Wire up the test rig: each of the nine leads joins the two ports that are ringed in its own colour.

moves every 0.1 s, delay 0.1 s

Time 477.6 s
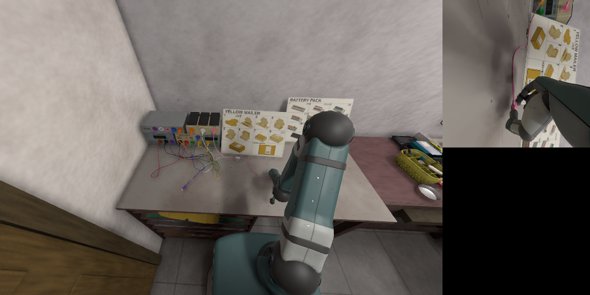C548 R584686362565568533457496590004t518533607i519560608m506544565e565562316

R453476533486492510500t500508495i501493497m500501498
R448483535485492510500t500510494i501492496
R445488536484492509500t501512493i502490495m500501500
R442491535485492507500t501513493i502489494
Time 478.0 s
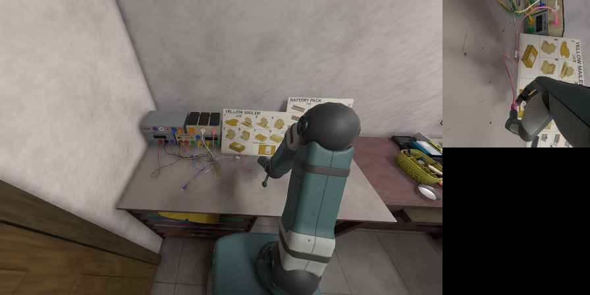C548 R568678373553580527449506586004t518533607i518560608m506544562e553550305

R440491533486492506500t501515492i502487493
R438491529489491504500t502516491i503486492
R437490525492489502500
R436489521496487500500
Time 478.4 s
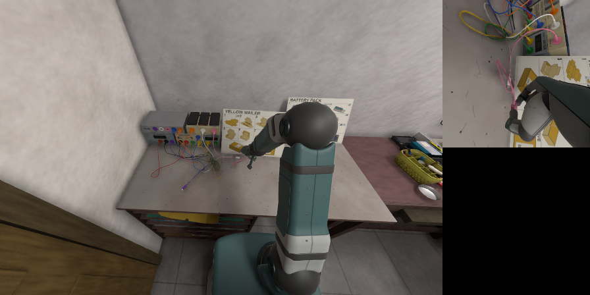C548 R545675386544588516438517577004t518533607i518560608m506545563e544550306

R435488518499486500500
R434487514502485499500
R435486511505484499500
R435486508507483499500
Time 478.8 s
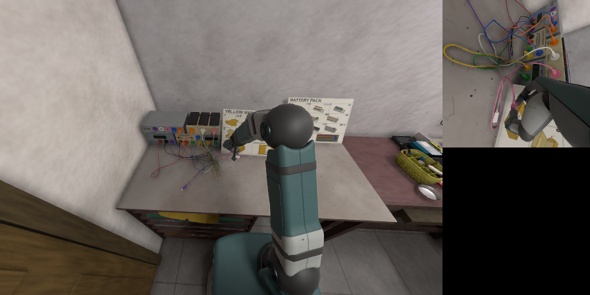C548 R517669395541588524423520561004t519533607i518560608m506545563e534552308

R435486506509483499500
R435486505509483499500
R435487505509484499500
R435487506509485500500
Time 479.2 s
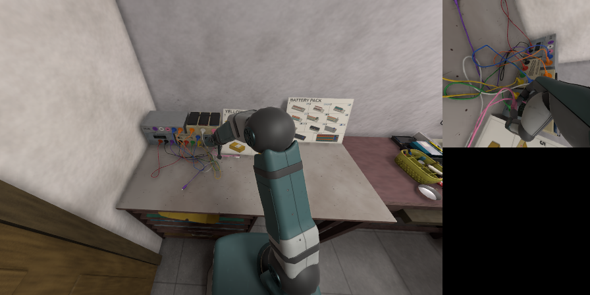C548 R491663399535583543411516543004t519533607i518560608m506545563e525553307

R435488507508486500500
R435488507507487500500
R435489507506487500500
R435490507506488500500
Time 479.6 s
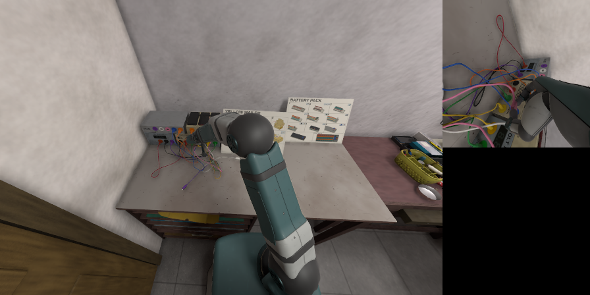C548 R465658403526578557404513527004t519533607i518560608m506545563e516557307

R436491507505489501500
R436492509505491501500t501516490
R436493512504492501500
R438495517504493501500
